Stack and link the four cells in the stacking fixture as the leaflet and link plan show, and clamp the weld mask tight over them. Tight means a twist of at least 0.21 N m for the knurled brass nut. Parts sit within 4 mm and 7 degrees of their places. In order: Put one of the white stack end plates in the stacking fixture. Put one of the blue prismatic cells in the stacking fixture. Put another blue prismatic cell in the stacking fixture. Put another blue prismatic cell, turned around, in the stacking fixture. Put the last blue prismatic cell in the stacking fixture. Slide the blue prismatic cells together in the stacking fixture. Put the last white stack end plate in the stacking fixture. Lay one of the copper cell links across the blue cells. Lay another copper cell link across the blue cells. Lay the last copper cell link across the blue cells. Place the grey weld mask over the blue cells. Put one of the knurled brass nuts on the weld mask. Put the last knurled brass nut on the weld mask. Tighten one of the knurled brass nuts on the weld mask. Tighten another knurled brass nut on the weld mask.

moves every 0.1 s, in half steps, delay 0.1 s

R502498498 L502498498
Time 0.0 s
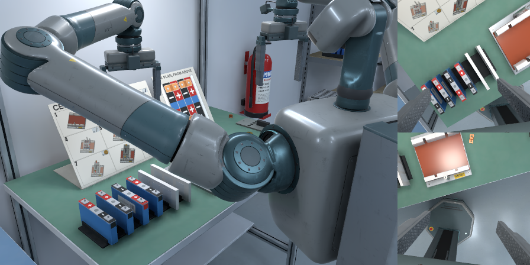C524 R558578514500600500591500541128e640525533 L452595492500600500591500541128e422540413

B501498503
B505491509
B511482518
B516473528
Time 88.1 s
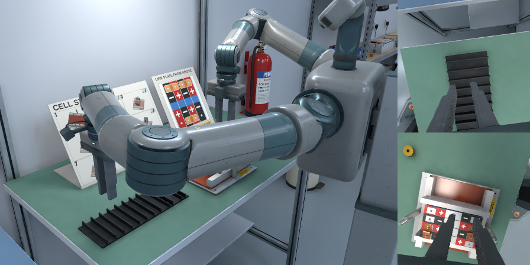C524 R522632553500600499582500443035e561549627 L438640454500600500424500565028e483574382

R523526665502482500500
R523526663502480500500e616548593
R523524663502480500500e619542581
R523524665502480500500e620542571
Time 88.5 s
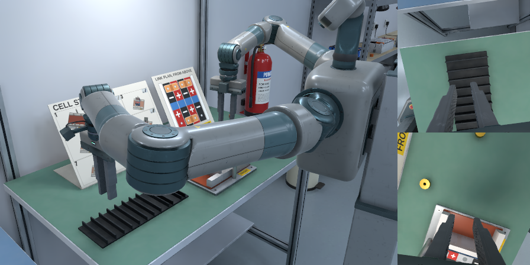C524 R526637585499600499589500454035e582557645 L438640454501600500424500565028e483574382

R523524667502482500500e613542559
R523526667502482498500
R521526665502482500500
R521526663502480500500
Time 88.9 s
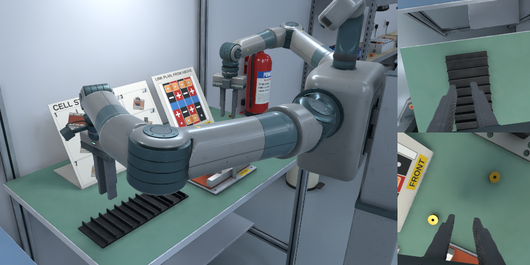C524 R530642614500600499594500465035e602565655 L438640454500600500424500565028e483574382

R521524665502480500500e580536523
R521524665502480500500e569528516
R521524667502482500500e555522511
R521526665502482500500
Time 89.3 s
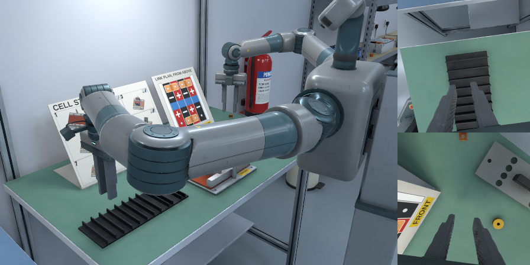C524 R534646643500600499597500476035e616571658 L438640454500600500424500565028e483574382

R521524665502482500500
R519526662502480500500
R518526656504482500500
R515530640504484502500
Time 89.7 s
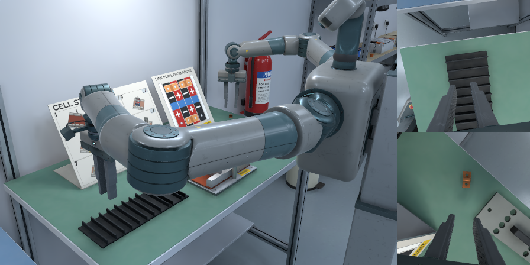C524 R537651668501600498599499486035e621576659 L438640454500600500424500565028e483574382

R511534599504488502500
R507538557e486512501
R500526522e488504499
R499512506e486502501
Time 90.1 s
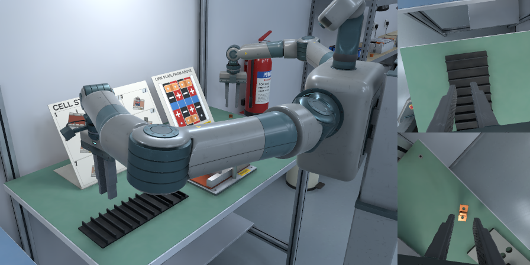C524 R539657682500600499600500491035e621578660 L438640455500600500424500565028e483574382

hold
R500498498
hold
R500500498500500500500
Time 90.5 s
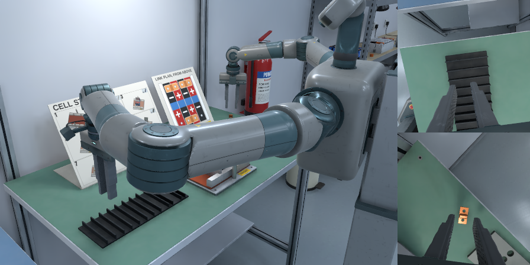C524 R539658682500600500600500491035e621578660 L438640455500600500424500565028e483574382

R500508496
R501520494500498500500
R500538496
R500552498
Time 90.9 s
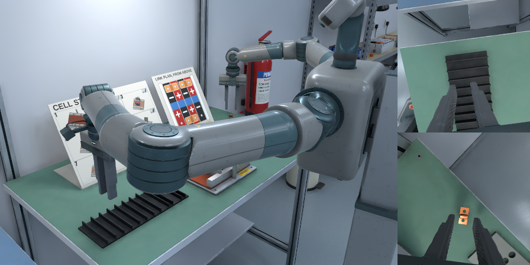C524 R538661681500600500600500492035e620580660 L438640454500600500424500565028e483574382

R502550498
R502540498
R502520498
hold
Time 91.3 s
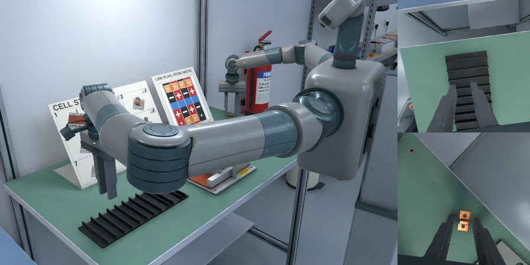C524 R538669681500600500600500492035e619583660 L438640455500600500424500565028e483574382

hold
R502498500500500500464
hold
hold
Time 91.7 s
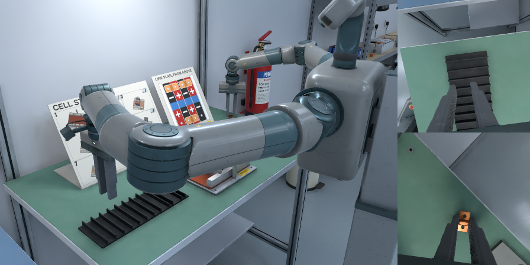C524 R538669681500600500600500492019e619583660 L438640454500600500424500565028e483574382

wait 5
R500498496
hold
hold
hold
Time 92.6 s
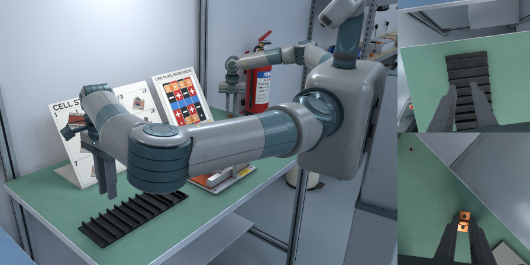C524 R538669681500600500600500492019e619583660 L438640454500600500424500565028e483574382

hold
R502482498
R501462494
R493438467500504500500
R484428432500510500500
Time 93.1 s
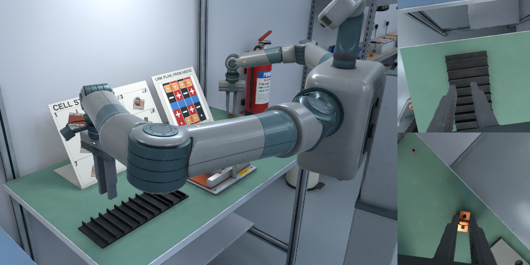C524 R538664679500600500600500492019e620581660 L438640455500600500424500565028e483574382

R472436391500516500500e480466496
R464450364500518500500e470466493
R460462348498520500500
R460466344498522500500
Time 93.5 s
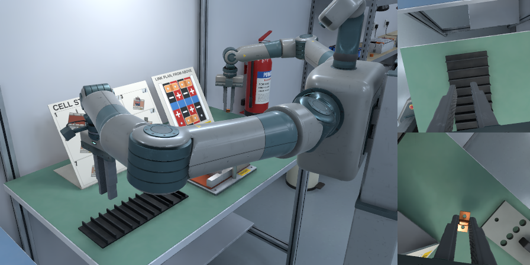C524 R532654658500600501598501482019e616575659 L438640454500600500424500565028e483575382

R458466341498522500500
R460466342498522500500e423472483
R460468342498522500500e416470478
R458466343498522500500e406468471
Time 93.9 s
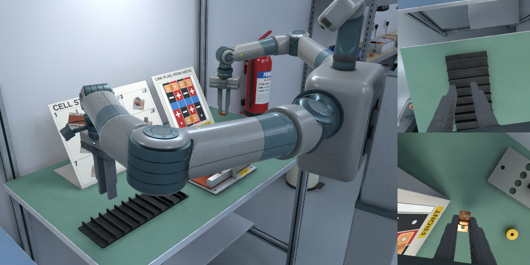C524 R524648631500600501595500468019e604570656 L438640454500600500424500565028e483574382

R458468343498522500500e401468465
R458466343498522500500e394468456
R460466342498522500500e390466448
R460466344498522500500e389466440
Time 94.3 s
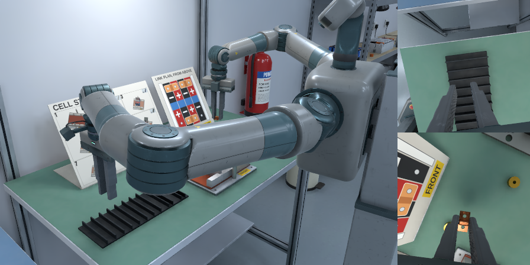C524 R516643603500600501590500456019e586564649 L438640454500600500424500565028e483574382

R460466344498522502500e390466432
R460466344498522502500e391464422
R460468344498522502500
R462470348498522500500
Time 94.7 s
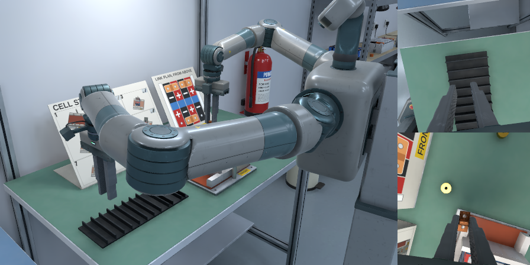C524 R508637575500600501583500444019e567557636 L438640454500600500424500565028e483574382

R466488364498518500500
R474510391498516500500
R484532432
R493540467
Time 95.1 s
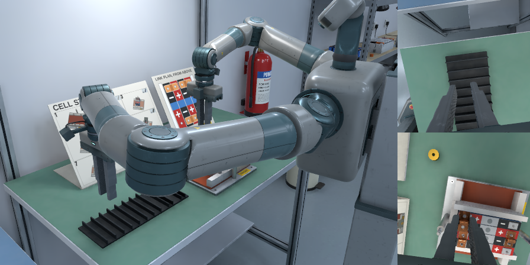C524 R502638555501600500577500436019e552556622 L438640454500600500424500565028e483574382

R501530490
R504514500500500502500
hold
hold
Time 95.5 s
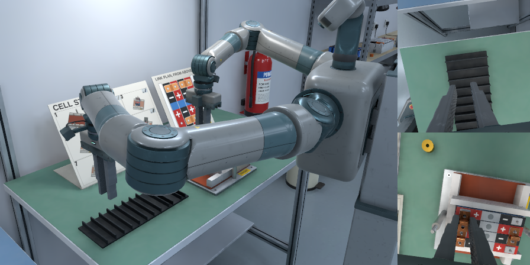C524 R502642554500600500576500435019e551558622 L438640454500600500424500565028e483574382

hold
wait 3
R504498502
hold
hold
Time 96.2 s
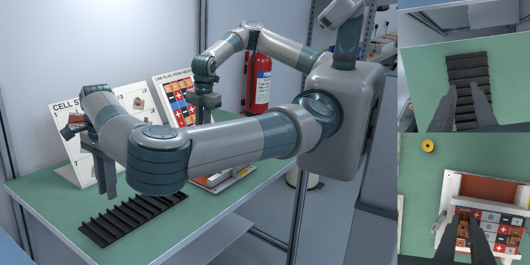C524 R502642554500600500576500435019e551558622 L438640454500600500424500565028e483574382

hold
R504504500
R504510500500502500500
R504512500
R502512500
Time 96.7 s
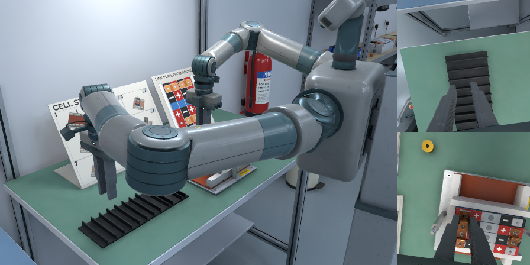C524 R502643554500600500576500435019e551559622 L438640454500600500424500565028e483574382

R502510500
R502510500e496502498
hold
R504502500
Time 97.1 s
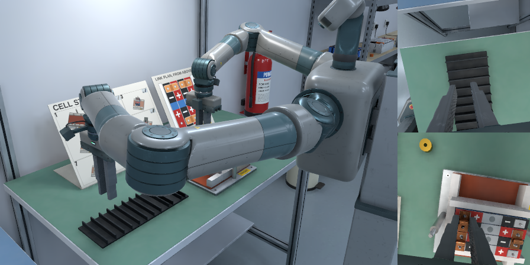C524 R502645554500600500576500435019e550560622 L438640454500600500424500565028e483574382

R504500500
hold
hold
R502500502500500500510
R502500502500500500508
